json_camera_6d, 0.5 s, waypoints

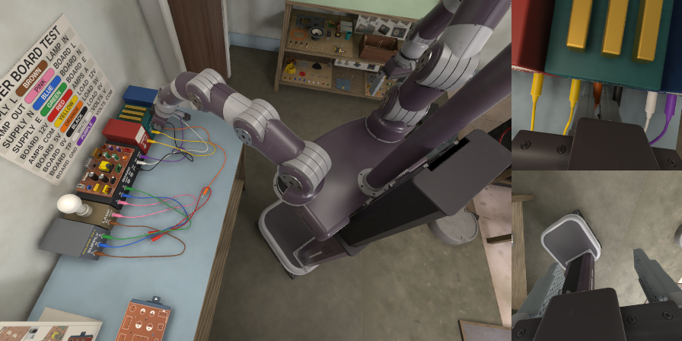R 492 -310 892, -3 44 90, 97 -20 13, 94. L -415 -192 997, -51 30 81, 19 -87 44, 11. Base. Camera 872, 4 -44 -90
{"right": {"position": [0.492, -0.310, 0.892], "rotation": [-0.235, -0.876, 0.422, 0.971, -0.197, 0.132], "gripper": 0.094}, "left": {"position": [-0.415, -0.192, 0.997], "rotation": [-0.839, -0.382, -0.387, 0.194, -0.875, 0.444], "gripper": 0.011}, "base": [0.000, 0.000, 0.000]}

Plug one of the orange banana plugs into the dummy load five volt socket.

{"right": {"position": [0.492, -0.311, 0.893], "rotation": [-0.243, -0.873, 0.422, 0.969, -0.205, 0.135], "gripper": 0.094}, "left": {"position": [-0.415, -0.193, 0.998], "rotation": [-0.834, -0.386, -0.395, 0.196, -0.875, 0.442], "gripper": 0.025}, "base": [0.000, 0.001, 0.000]}
